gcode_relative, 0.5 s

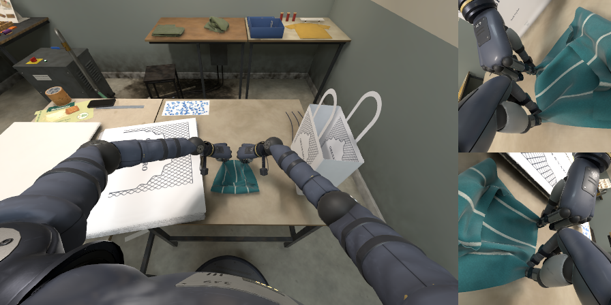R 611 31 32, 26 -1 -97, 4 100 0, 0, tips 14 38 125, 18 51 126, 6 44 71, -10 40 63, -21 39 57. L 596 132 32, 27 4 -96, -36 93 -6, 0, tips 10 -39 125, 17 -49 125, 6 -45 63, -10 -43 56, -22 -42 51. Base. Camera 123 14 742, 59 12 -80, 19 -98 0

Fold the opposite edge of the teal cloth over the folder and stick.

T1 G91 G1 X-12.5 Y-4.3 Z17.2 A2.9 B-1.9 C0.0 S0.0
T1 M100 (middle) 0.0 0.1 -4.9
T1 M100 (ring) 0.1 0.0 -4.7
T1 M100 (little) -0.4 0.8 -3.2
T2 G91 G1 X-12.7 Y-2.4 Z18.1 A0.3 B-1.4 C0.0 S0.0
